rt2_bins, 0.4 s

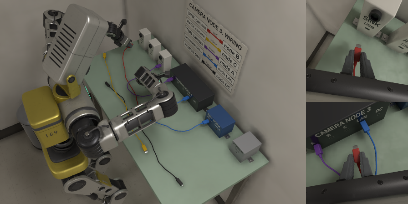R 503 36 74, 59 -11 -80, -18 -98 0, 15. L 484 463 68, 53 19 -82, 34 -94 0, 15. Base. Camera -14 -808 1222, 29 56 -78, 89 -45 1

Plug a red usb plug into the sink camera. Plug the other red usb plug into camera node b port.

0 146 160 115 128 129 169 255 145 134 118 127 128 79 255 128 128 128
